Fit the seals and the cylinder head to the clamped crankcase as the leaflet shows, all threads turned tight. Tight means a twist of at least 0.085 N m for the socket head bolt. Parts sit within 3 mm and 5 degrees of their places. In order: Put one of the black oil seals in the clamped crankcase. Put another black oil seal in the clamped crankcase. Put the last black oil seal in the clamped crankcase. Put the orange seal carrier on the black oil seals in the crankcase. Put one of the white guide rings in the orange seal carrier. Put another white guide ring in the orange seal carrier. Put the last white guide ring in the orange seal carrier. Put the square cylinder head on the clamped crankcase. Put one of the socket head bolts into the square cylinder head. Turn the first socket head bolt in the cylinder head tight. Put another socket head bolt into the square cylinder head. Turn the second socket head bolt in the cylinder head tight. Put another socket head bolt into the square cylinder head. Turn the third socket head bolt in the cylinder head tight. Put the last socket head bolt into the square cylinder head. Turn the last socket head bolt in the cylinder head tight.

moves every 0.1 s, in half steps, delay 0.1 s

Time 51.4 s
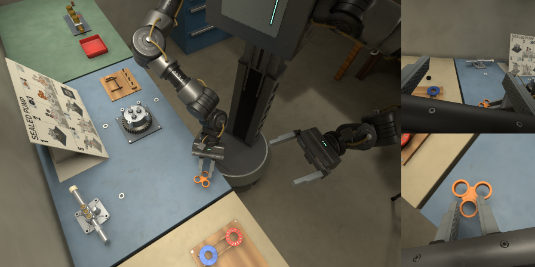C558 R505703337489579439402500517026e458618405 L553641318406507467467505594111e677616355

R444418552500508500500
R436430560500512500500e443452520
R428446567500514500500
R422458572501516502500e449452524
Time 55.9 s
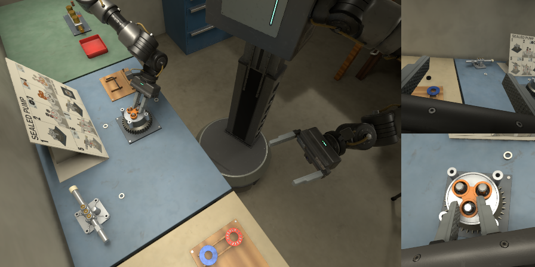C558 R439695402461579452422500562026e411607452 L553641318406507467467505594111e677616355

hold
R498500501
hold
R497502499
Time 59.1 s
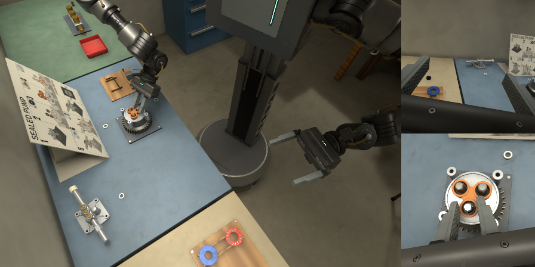C558 R438696402462579452422500562026e411607453 L553641318406507467467505594111e677616355

R501502502
R500502500
hold
hold
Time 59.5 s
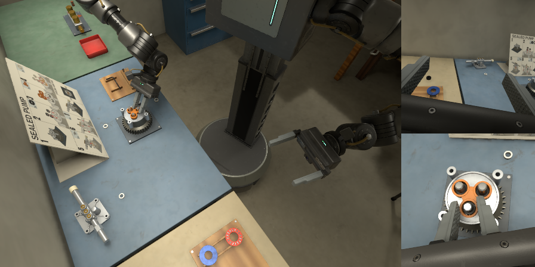C558 R438696402462579452422500562026e411608453 L553641318406507467467505594111e677616355

R500502500
R500502500500500500510
R500502500500500500506
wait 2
R500498500
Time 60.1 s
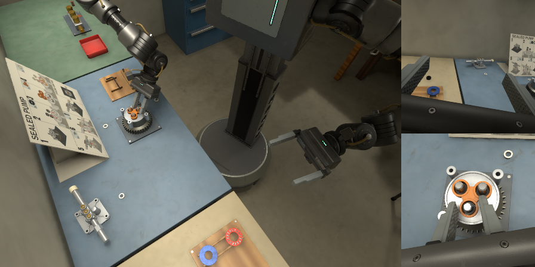C558 R438696402462579452422500562032e411608453 L553641318406507467467505594111e677616355

R500486500
R500472500
R500456500
R501446502500496500496
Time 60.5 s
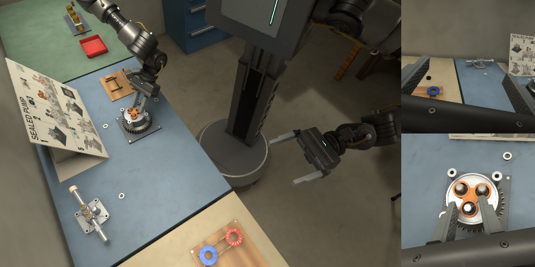C558 R438692402462579452422500562032e411604451 L553641319406507467467505594111e677616355

R498444510502486499500
R491452521506476498500
R491472534506466498500
R495494544503462497500
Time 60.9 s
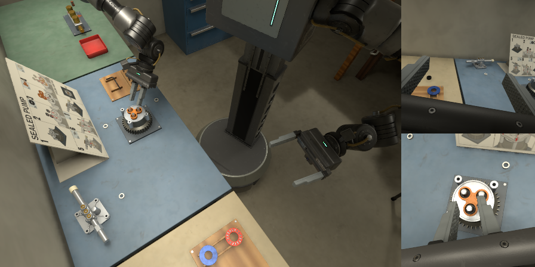C558 R438683403467580450416499555028e408598460 L554642318406507467467505594111e677616355

R509508561503462497500
R526512576502464499500
R543514591502468499500
R549516595504472498500
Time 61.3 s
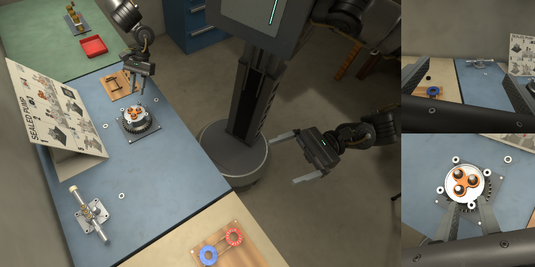C558 R441684418483582445404499529028e406606500 L553641319406507467467505594111e677616355

R548526588504474498500
R544542573502476499500
R529558544502482499500e523526553
R517566519502488499500e513530514
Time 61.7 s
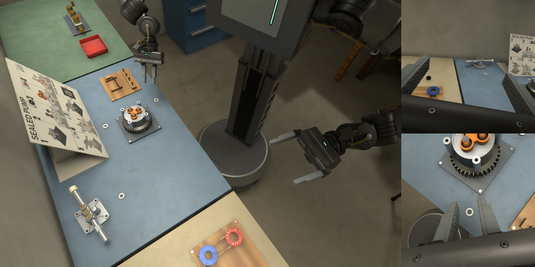C558 R450690434493583445401500513028e411611519 L553641319406507467467505594111e677616355

R508566499500492500500
R505560491
R501546491500498500500
R500532494500498500500
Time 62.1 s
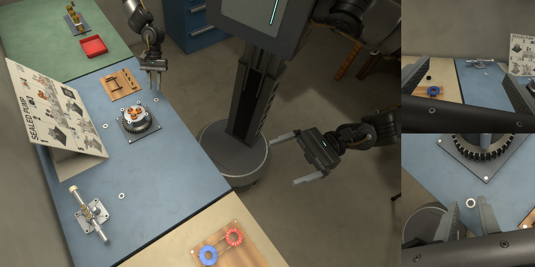C558 R452703434496584446400500508028e412618517 L553642318406507467467505594111e677616355

R501518497
hold
hold
hold
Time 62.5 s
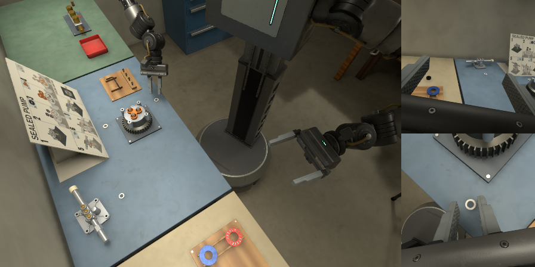C558 R452707434496584445400500507028e413620516 L553641318406507467467505594111e677616355

R498510496
R499522492
R499532487
R499536487
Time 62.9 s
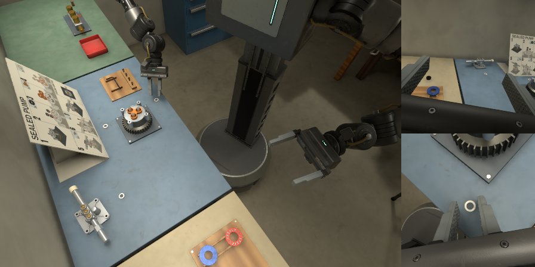C558 R451710432496584445400500507028e413623514 L553641319406507467467505594111e677616355

R500532489
R500522494
R499510498
hold
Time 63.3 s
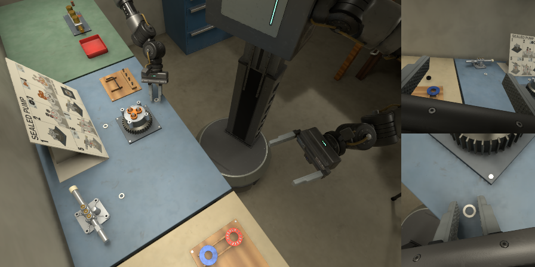C558 R451715431496584445400500507028e414626512 L553641318406507467467505594111e677616355

hold
R500500500500500500488
hold
hold
hold
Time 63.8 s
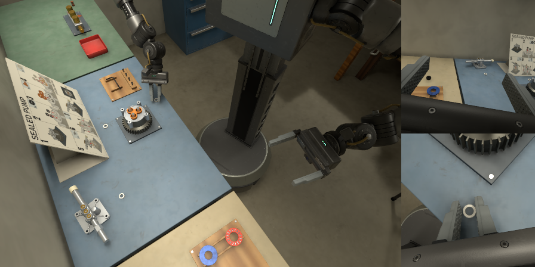C558 R451715431496584445400500507018e414626512 L553641318406507467467505594111e677616355

R499498498
R498484496
R497464493
R493436490
R489414483500502500500e479444491
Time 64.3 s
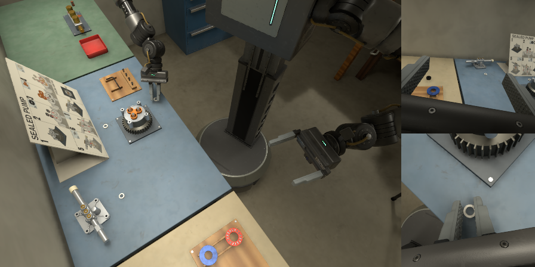C558 R451710430496584445400500507018e412622512 L553641318406507467467505594111e677616355

R483398475500504500500
R477396466502506499500
R466412449502512499500
R451430431502516499500
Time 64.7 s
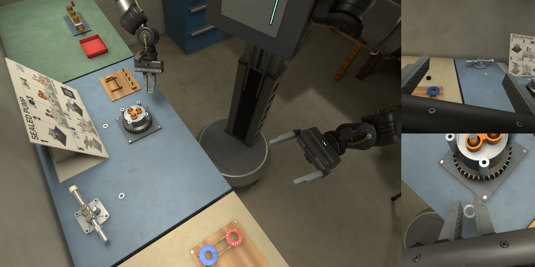C558 R447690424494584445401500510018e407609505 L553641319406507467467505594111e677616355

R440448415500520500500
R438468409501522502500e483460403
R443498418501520502500
R453522431502516499500
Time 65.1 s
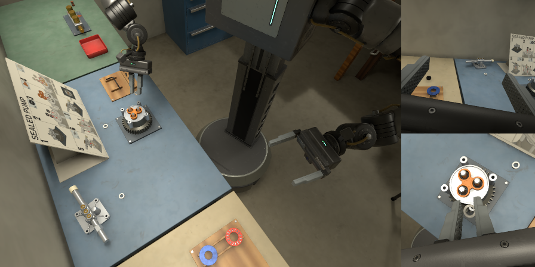C558 R435681407487583447403500524018e404602488 L553641318406507467467505594111e677616355

R472536460500512500500
R489536485
R498524501
hold
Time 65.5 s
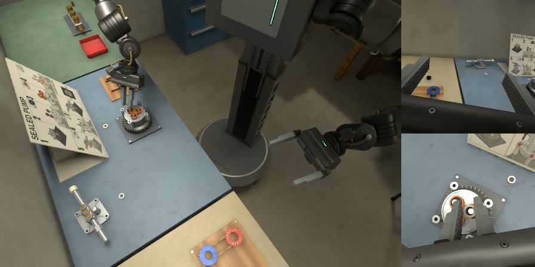C558 R430688400483584448405500531018e405606483 L553642318406507467467505594111e677616355

hold
R500500500
hold
R500502500
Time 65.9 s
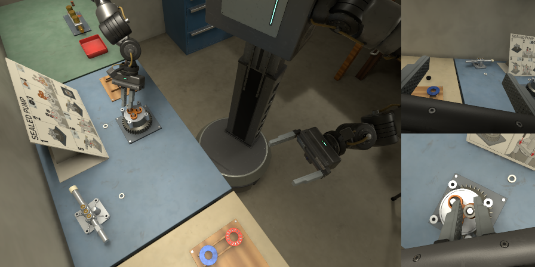C558 R430688400483584448405500531018e405606483 L553642318406507467467505594111e677616355

hold
R502506499
R502514499
R502520499
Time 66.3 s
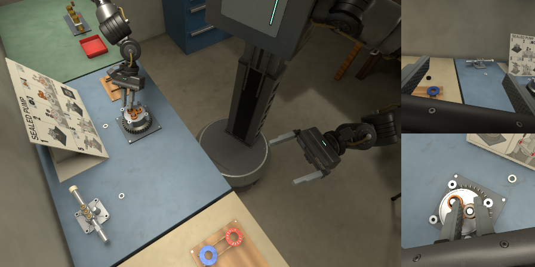C558 R430689400483584448405500531018e405607483 L553641319406507467467505594111e677616355

R500524500
R500520500
R500516500
R500510500500500500506
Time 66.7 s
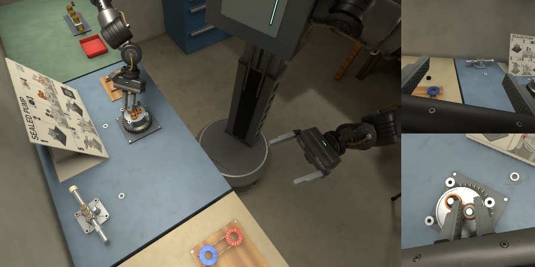C558 R430693400483584448405500531018e405610483 L553641319406507467467505594111e677616355

hold
hold
hold
hold
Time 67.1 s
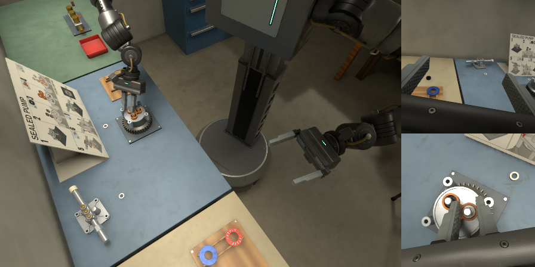C558 R430694400483584448405499531024e405610483 L553641319406507467467505594111e677616355

hold
R504486500
R504472498
R500454496
R502444488500500500504
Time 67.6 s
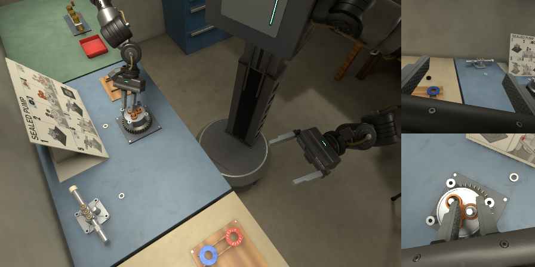C558 R430689399483584448405500531024e405607483 L553641318406507467467505594111e677616355

R502440458498500501500e497458456
R504450427494500502500e503464429
R504470401494500502500
R505488389494502502500
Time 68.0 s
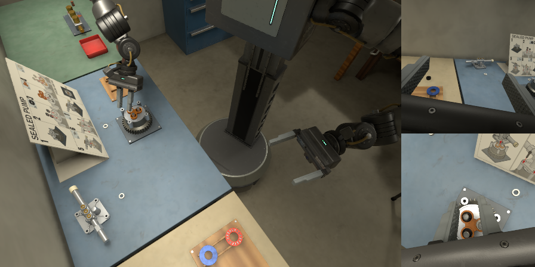C558 R431679387482582445405500531028e405601471 L553641319406507467467505594111e677616355

R506498385492502501500
R506506387492500501500
R504508387493500503500
R504512387493500503500
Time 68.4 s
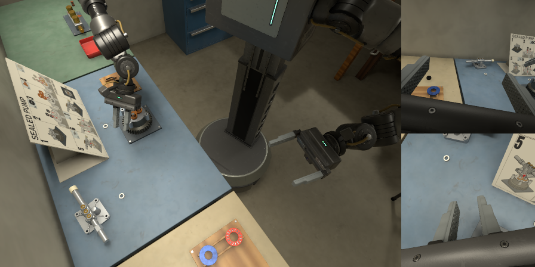C558 R432680363481579442405500531028e411604453 L553641319406507467467505594111e677616355

R506514387493502503500
R506518391493502503500e543522423
R505526398493500503500e546522429
R500536413493500503500
